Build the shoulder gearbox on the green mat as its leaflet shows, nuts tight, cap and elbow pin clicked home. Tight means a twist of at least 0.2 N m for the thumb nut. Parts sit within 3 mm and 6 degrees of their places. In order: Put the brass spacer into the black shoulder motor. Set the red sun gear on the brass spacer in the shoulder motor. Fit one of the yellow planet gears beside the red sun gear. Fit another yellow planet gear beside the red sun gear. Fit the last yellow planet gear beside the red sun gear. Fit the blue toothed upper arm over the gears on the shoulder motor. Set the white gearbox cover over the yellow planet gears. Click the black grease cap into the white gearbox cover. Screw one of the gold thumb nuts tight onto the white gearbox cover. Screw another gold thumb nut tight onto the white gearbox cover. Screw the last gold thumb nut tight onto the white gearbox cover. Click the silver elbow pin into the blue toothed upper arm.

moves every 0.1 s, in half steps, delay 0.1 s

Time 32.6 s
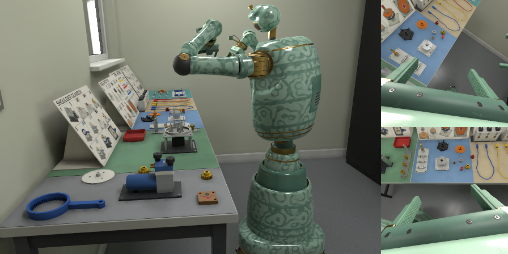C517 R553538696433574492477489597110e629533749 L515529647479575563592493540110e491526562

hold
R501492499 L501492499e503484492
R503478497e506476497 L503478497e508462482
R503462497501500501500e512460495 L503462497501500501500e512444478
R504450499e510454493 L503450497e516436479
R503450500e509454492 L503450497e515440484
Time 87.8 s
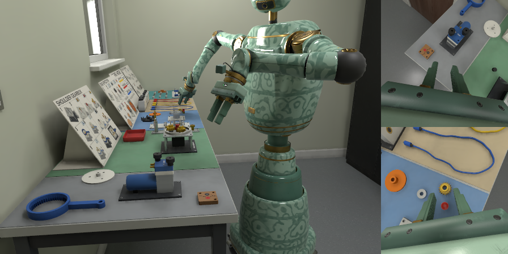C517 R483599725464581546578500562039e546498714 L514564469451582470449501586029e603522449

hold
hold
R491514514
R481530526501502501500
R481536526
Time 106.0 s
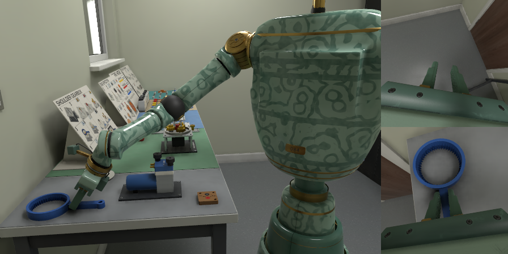C517 R409612436443582499497500600017e481558496 L581564329473582450412501548029e668523356

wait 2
R511480498500494500500
R529460493499484499500
R560450482499466499500
R590448473500448500500
R606446470500438500500
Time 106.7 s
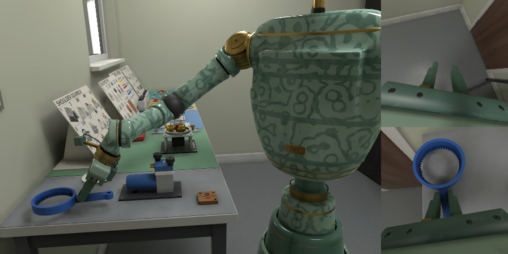C517 R418604433444582487478500598017e480558503 L581564329473582450412501548029e668523356

R610446468499436499500
R610448468500436497500e496486542
R612448467500438497500
R613446469499438499500
R614444470499436499500
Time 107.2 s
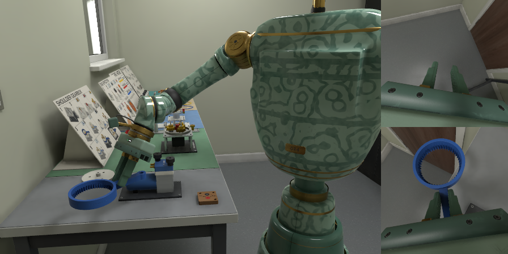C517 R451588423463582456423500564017e478554518 L581564329473582450412501548029e668522356

R616444472501436499500
R616446472500436500500
R613446471500436500500e491492478
R607450474500440500500
R584460482499454499500
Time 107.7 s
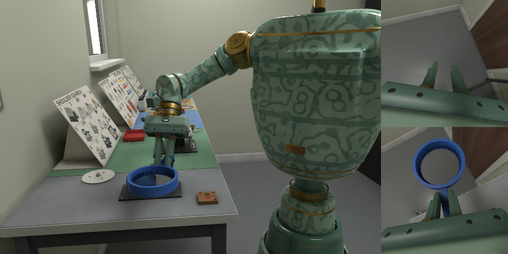C517 R482575415493582444401499510017e475550514 L581564329473582450412501548029e668522356

R558472489499468499500
R531484495
R510492499500494500500
hold
hold
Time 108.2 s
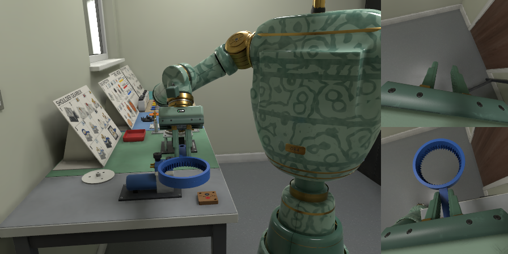C517 R490571413502582443400499495017e474549511 L581564329473582450412501548029e668522356

hold
B499499500
R500500500 B496496500
B492492500
B489489500
B487487500
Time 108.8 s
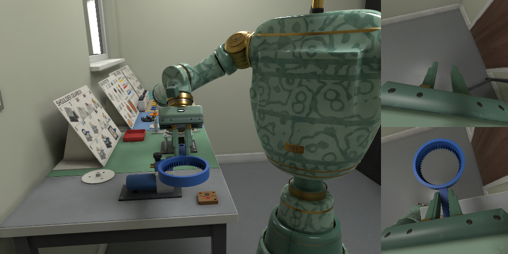C517 R489571417502582443400499495017e474549514 L581565332473582450412501548029e668522359

B484484500
B481481500
B478478500
B475476499
B473474499
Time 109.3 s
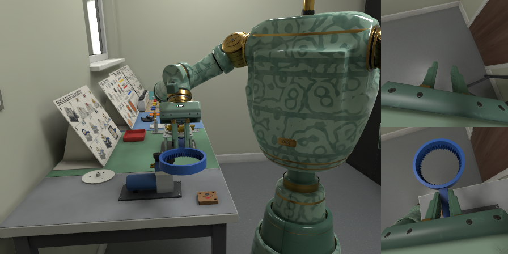C517 R489571431502582443400499495017e474549527 L580564346473582450412501548029e667522372

B471471500
B469469500
B467467500
B465465500
B464464499
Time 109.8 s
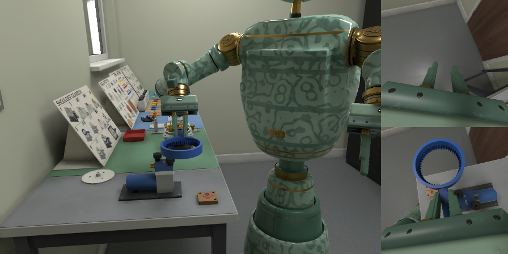C517 R487571458502582443400499495017e472549556 L578564373473582450412501548029e666522401

B463463499
B462462500
B461462500
B460461499
B460460499
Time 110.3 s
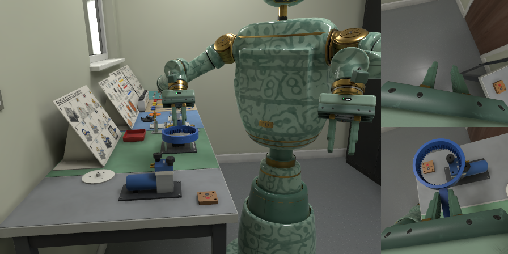C517 R486571488502582443400499496017e471549587 L577564403473582450412501548029e664522431

B460460500
B460461500
B461461500
B462461500
B462463499
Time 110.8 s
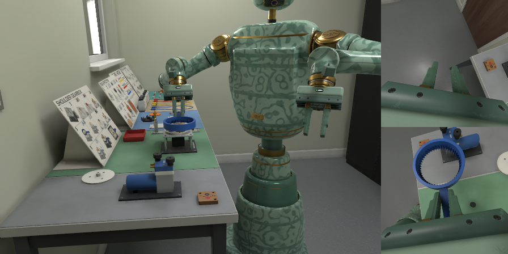C517 R485571516502582443400499496017e470549611 L576564431473582450412501548029e663522455

B463464499
B465465500
B467467500
B469469499
B470470500
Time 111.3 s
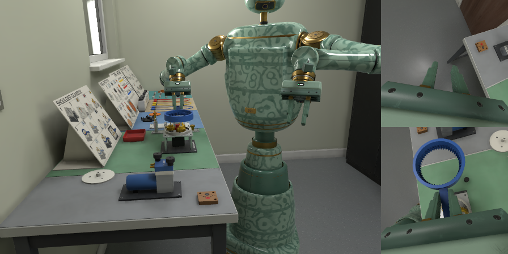C517 R483571544502582443400499496017e469549640 L574564459473582450413501548029e661522483

B472472500
B475475500
B477478500
B480480499
B483483499
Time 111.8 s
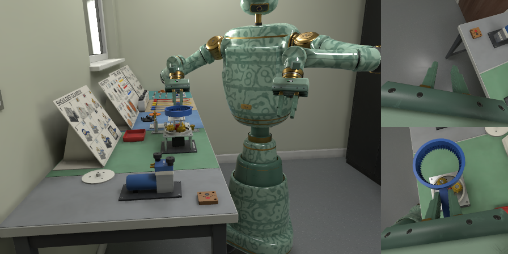C517 R483571564502582443400499496017e468549661 L573564479473582450413501548029e661522504

R500498500 B486486500
B489489500
B491492500
B494494500
hold
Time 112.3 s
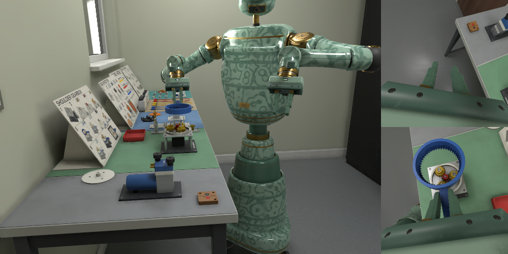C517 R482571574502582443400499496017e468549672 L573564488473582450413501549029e660522515

hold
hold
hold
hold
hold
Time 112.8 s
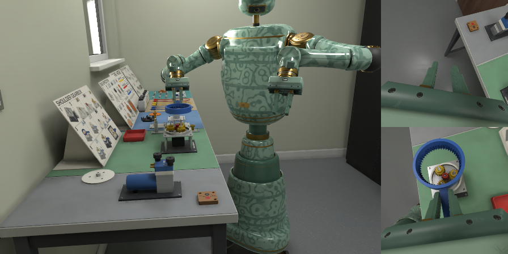C517 R482571574502582443400499496017e468549672 L573564488473582450413501549029e660522515

hold
hold
hold
R496516501
R490534501
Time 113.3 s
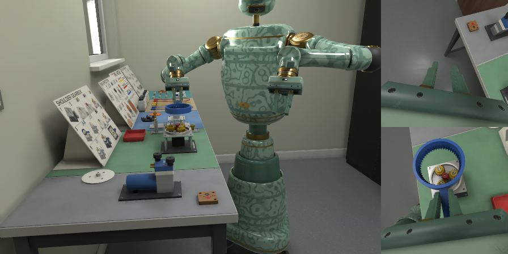C517 R482571574502582443400499496017e468549672 L573564488473582450413501549029e660522515

R487538501
R489532502500498500500
R494518503
hold
hold
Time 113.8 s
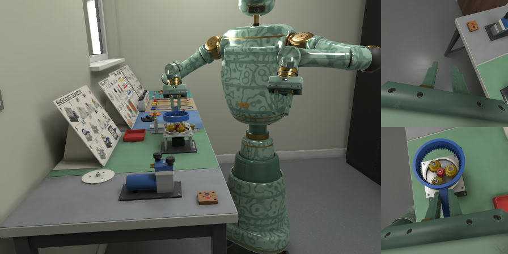C517 R479579574502582443400499495017e470552674 L573564488473582450413501549029e660522515

hold
R503502500
R504506499497500500500
R506508500
R506508500
R503508500
R501508501
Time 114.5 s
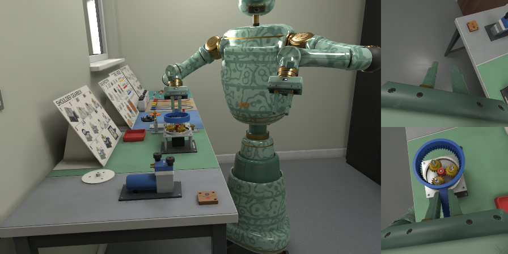C517 R480581574502582442400499495017e471553675 L573564488473582450413501549029e660522515

R501510501
R500510500
R500508500
R501508501
R501510501
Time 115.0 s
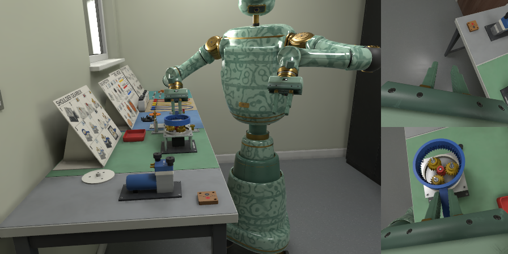C517 R480584574502582443400499495017e472555675 L573564488473582450413501549029e660522515

R501510501
R500508500
R500508500
R501508501
R501508501
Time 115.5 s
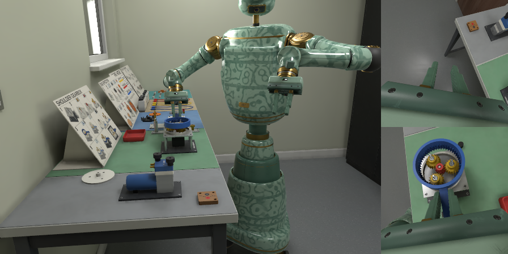C517 R480587574502582443400499495017e472556676 L573564488473582450413501549029e660522515

R501510501
R500510500
R500508500
R501508501
R501510501
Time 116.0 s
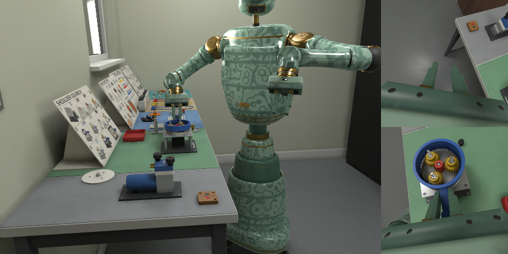C517 R480590574502582443400499495017e473557676 L573564488473582450413501549029e660522515

R500508500
R500504500
hold
hold
hold
R501500501500500500510
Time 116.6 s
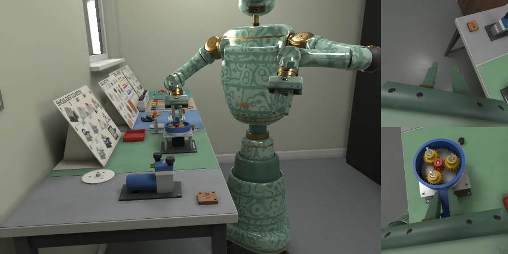C517 R480592574502582442400499495017e474558676 L573564488473582450413501549029e660522515

hold
hold
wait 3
R500476500
R499450501500502500500e489486494
R491440505500508500500
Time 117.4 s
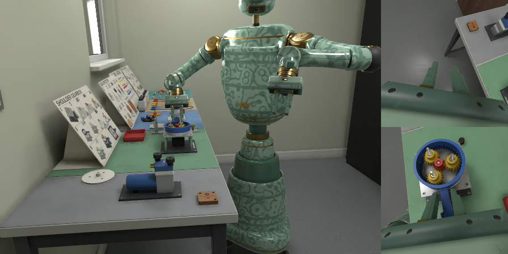C517 R480590574502582442400499495027e473557676 L573564488473582450413501549029e660522515

R480440516500516500500
R450450541501538499500
R423460564500562497500
R410464576499574499500
R407464582500576500500
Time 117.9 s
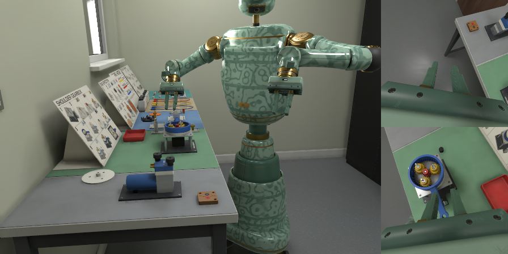C517 R470576582486582444403500524027e469548682 L573564488473582450413501549029e660522515

R407464582503576500500
R412466576503572500500
R433474563500556500500
R455482545500538500500
R475490523501520501500
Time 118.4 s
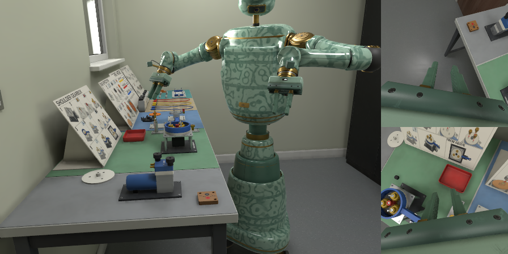C517 R448566603455582464438501578027e467536693 L573564488473582450413501549029e660522515

hold
R500500500
hold
hold
B501503495
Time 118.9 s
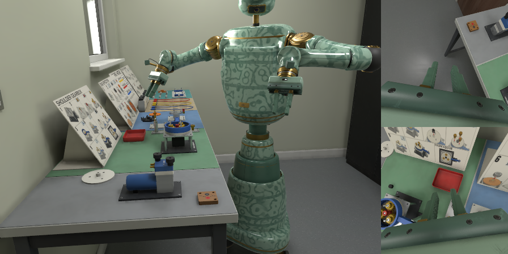C517 R445565606452582468445500583027e467535694 L573564488473582450413501549029e660522515

B503508487
B504514478
B506520469
B509526461
B511531453
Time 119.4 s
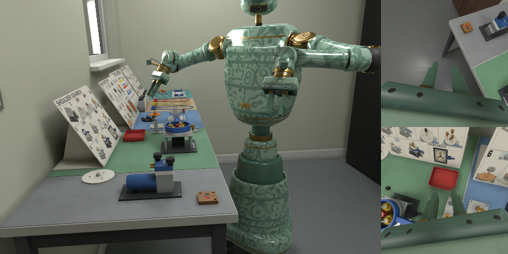C517 R447565611450582472452500588027e474535696 L565564484469582452417501555029e655522505

B512535445
B514539438
B515543433
B516546429
B518548425
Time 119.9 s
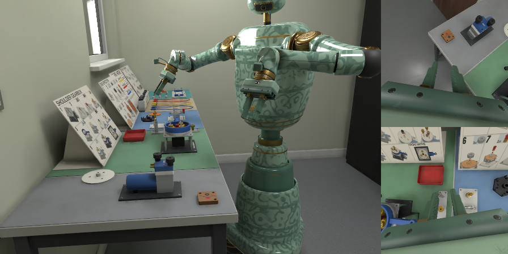C517 R455565626444582486476500597027e505535701 L537564472458582462434501575029e628522468

B519550422
B519551420
B519551419
B519551420
B519550422
